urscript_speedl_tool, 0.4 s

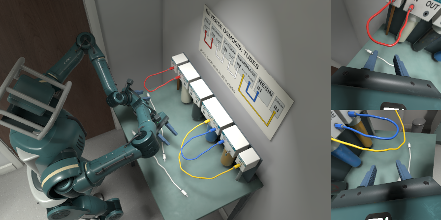R 32 1191 681, 67 58 -46, -57 0 -82, 55. L -103 1186 931, 61 56 56, 68 0 -73, 45. Base. Camera 1339, 0 82 58, 100 0 0

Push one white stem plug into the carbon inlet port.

speedl(in_tool([-0.078, 0.025, 0.031, -0.59, 0.00, 0.41]), a=5) # right
rq_move(128) # right
speedl(in_tool([-0.018, -0.053, 0.050, 0.09, 0.00, -0.06]), a=5) # left
rq_move(152) # left
set_base([0.000, 0.000, 0.000])
